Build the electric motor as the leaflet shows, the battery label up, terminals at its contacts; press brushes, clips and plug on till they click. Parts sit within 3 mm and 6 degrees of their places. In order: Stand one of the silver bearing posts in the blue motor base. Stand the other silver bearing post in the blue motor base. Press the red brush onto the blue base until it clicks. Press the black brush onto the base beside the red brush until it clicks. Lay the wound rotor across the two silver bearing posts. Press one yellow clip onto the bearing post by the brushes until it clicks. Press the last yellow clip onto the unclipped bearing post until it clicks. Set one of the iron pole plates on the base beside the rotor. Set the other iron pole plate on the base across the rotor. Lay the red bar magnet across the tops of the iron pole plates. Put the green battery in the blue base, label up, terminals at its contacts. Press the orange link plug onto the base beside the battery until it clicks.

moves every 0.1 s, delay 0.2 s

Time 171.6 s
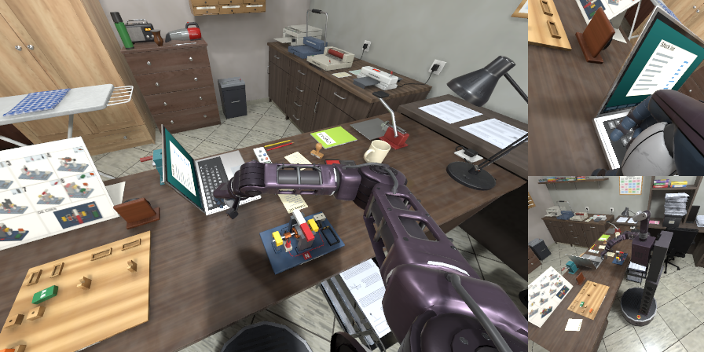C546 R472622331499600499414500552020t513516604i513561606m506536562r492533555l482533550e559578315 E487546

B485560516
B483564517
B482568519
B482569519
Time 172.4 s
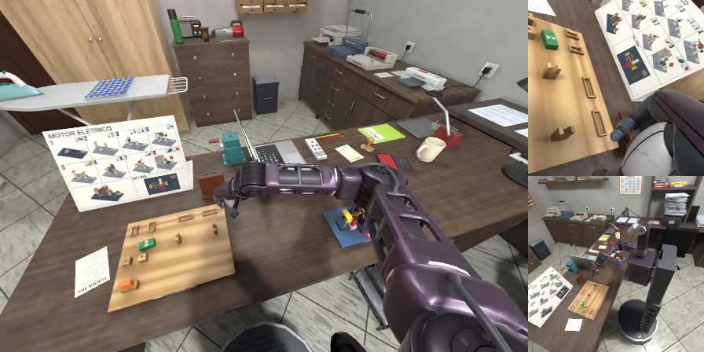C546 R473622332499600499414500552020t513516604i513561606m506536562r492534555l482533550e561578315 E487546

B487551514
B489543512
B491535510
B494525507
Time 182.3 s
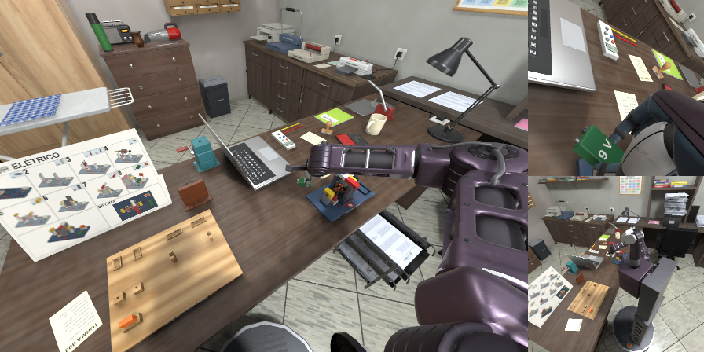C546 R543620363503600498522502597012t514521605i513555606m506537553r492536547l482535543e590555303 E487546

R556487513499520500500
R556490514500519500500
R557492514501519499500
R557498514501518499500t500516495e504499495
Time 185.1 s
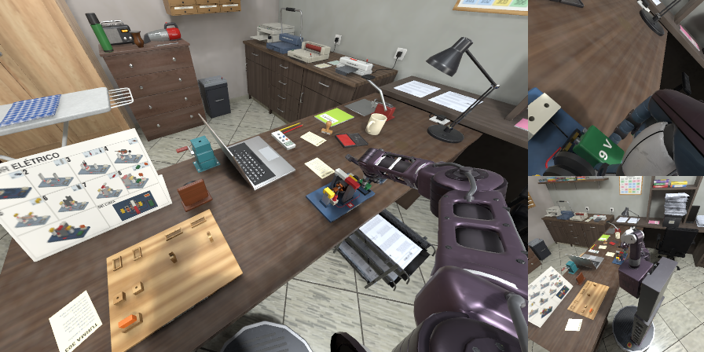C546 R603643376500600500585500553012t513522604i513555606m506537553r492536547l482535543e589568302 E487546

R499504497
R500504498
R499504499
R499504499e497501503
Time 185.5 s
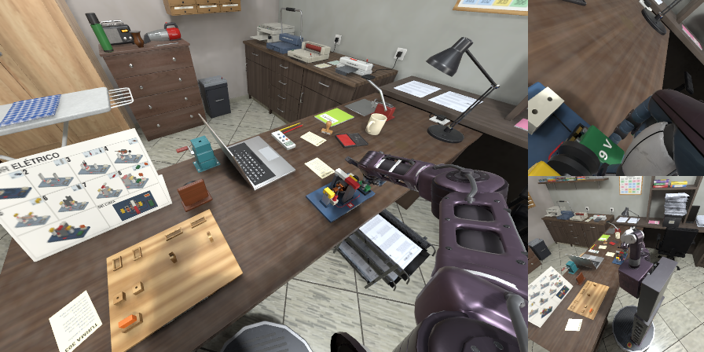C546 R603644375499600500584500554012t513522604i513555606m506537553r492536547l482535543e589569302 E487546

R499504499e497500502
R499504499
hold
R499499499
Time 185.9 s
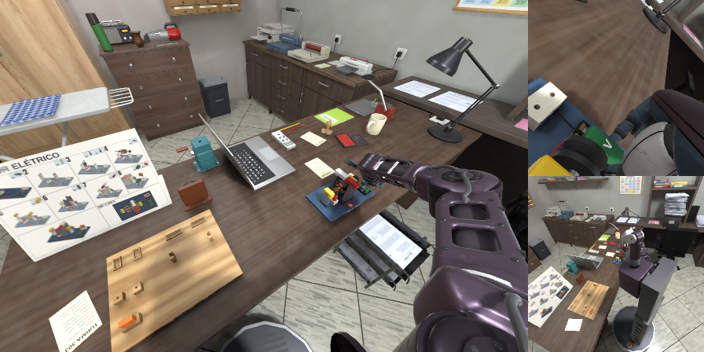C546 R603647375499600501584500554012t513521604i513555606m506537553r492536547l482535543e588569302 E487546

hold
hold
hold
hold
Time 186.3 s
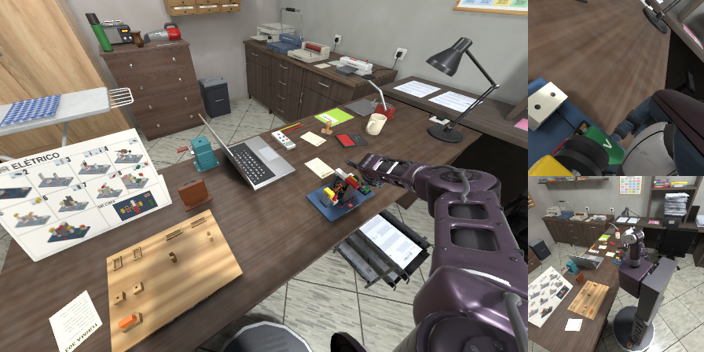C546 R603646375499600500584500554012t513522604i513555606m506537553r492536547l482535543e588569302 E487546

hold
Rt502515496i501485495
Rt501507498i501493498
R500498498t500499500i501500500
R500498498t500498500i501502500
R500496499t500496500i500504500
R499490499t500494500i500507500m500499503r500500501l500499502
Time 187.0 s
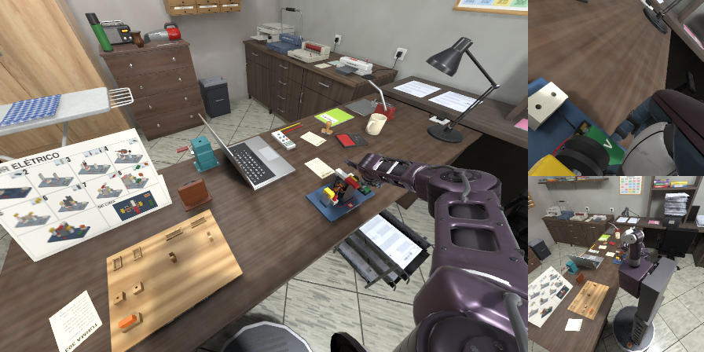C546 R603646375499600500584500554013t513521604i513556606m506537553r492536547l482535543e588569302 E487546

R499480499500499500500t500495500m500500505r500499503
R497467498500498500500t499499500i499503500r500498506l500498505
R494456498501496500500m499500505l500500503
R484450498501493499500m499500504l500500502
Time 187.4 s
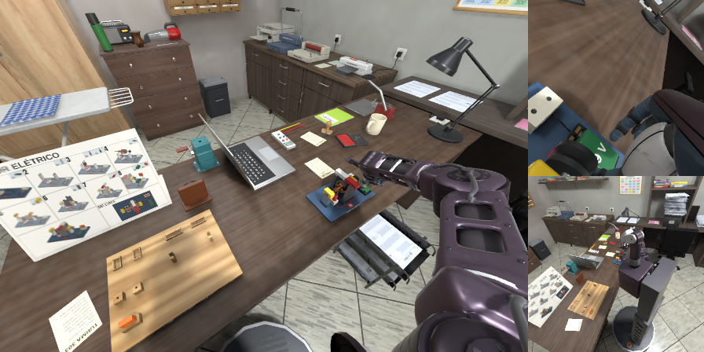C546 R603643375499600500584500554021t513515604i514562606m506537556r492536548l482534544e590567301 E487546

R473450497500491499500t500501500m500499504r500500502l500500501
R460459497499489500500m500500502r500500503l501499503e506482495
R450469496499487500500e502486500
R444480495499486500500e496491504
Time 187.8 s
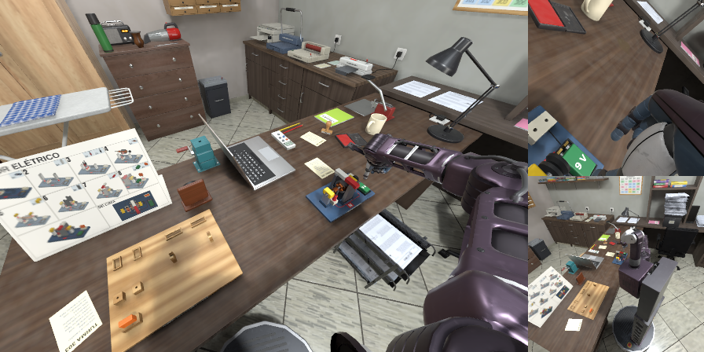C546 R595622374500600501578499562020t512516604i513563606m505536561r492534553l482533547e596557296 E487546

R442489494499486500500e493494507
R440497493499485500500e489495511
R440502493499485501500
R440507492498485501500
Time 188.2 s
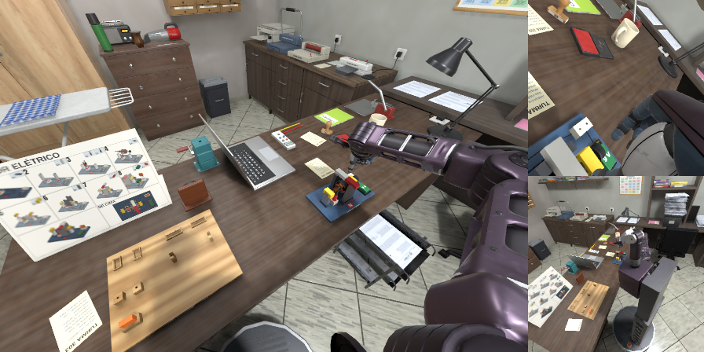C546 R576615373500600501567499574020t512517604i513563606m505537562r492534555l482533550e595555298 E487546

R441511491498485501500
R442513490499486501500
R442515490500486501500e477505518
R443517491500487500500
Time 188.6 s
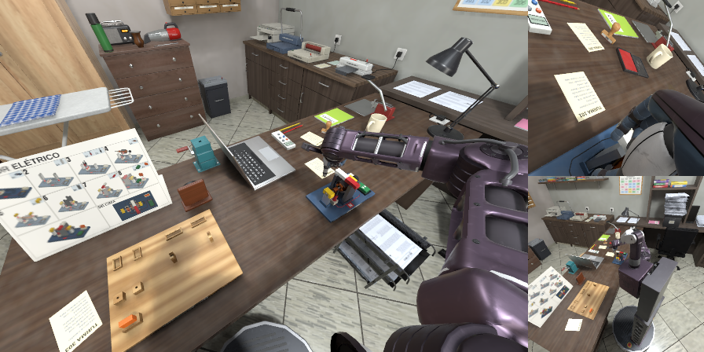C546 R550618369500600499548501588020t512517604i513563606m505537562r492534555l482533550e587556305 E487546

R443518492500488500500
R444518492501489500500
R444517493501490500500e465511517
R448515494501492500500e465509515
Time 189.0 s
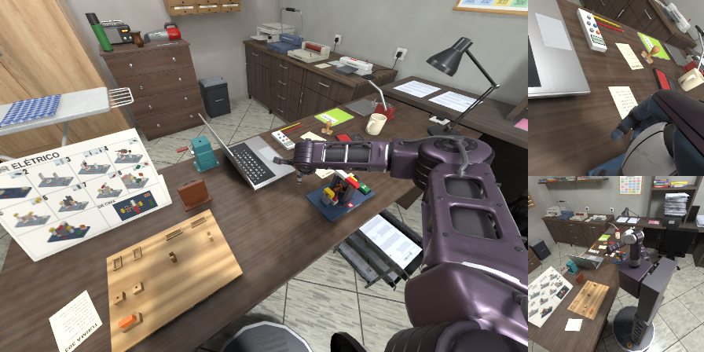C546 R530624366500600498534501594020t512517604i513563606m505537562r492534555l482533550e578558311 E487546

R455512495501493500500e468507512
R466509495501495500500e475507508
R477505496e483502505
R488502498500499501500e490498503
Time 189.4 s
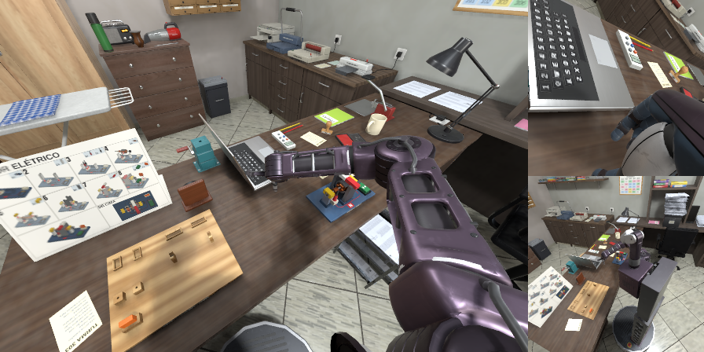C546 R508631363501600500521500598020t512517604i513563606m505537562r492534555l482533550e562563318 E487546

R496500499
hold
hold
hold
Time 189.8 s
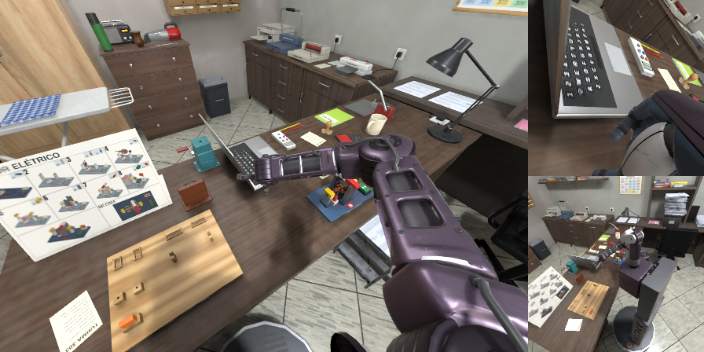C546 R504633363500600500519500598020t512517604i513563606m505537562r492534555l482533550e559562319 E487546

B497501502
B489503509
B477505518
B464507527
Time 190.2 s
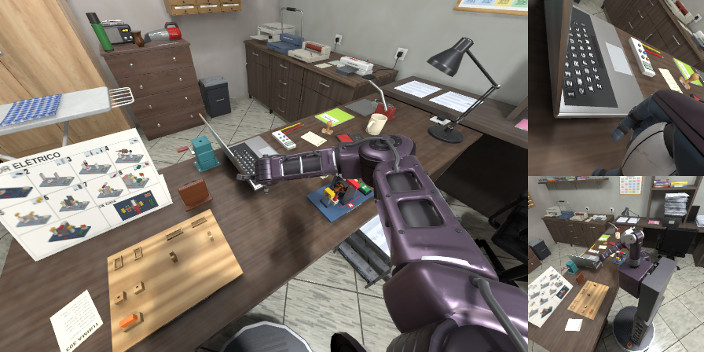C546 R504633362500600499519501598020t512517604i513563606m505537562r492534555l482533550e559562317 E487546

B453510535
B444512542
B439512547
B435512550
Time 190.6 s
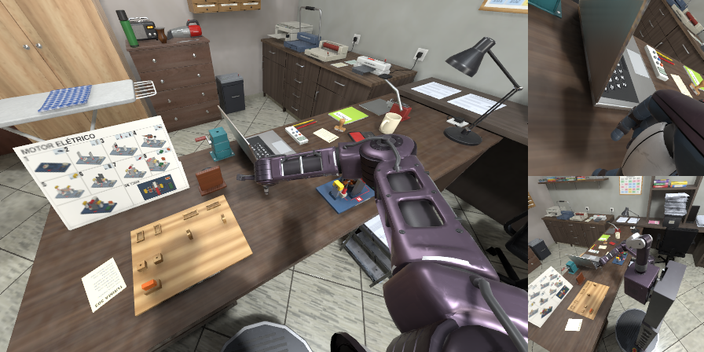C546 R504632362500600500519500598020t512517604i513563606m505537562r492534555l482533550e559562318 E487546

B435512550
B437512547
B442512544
B449510539
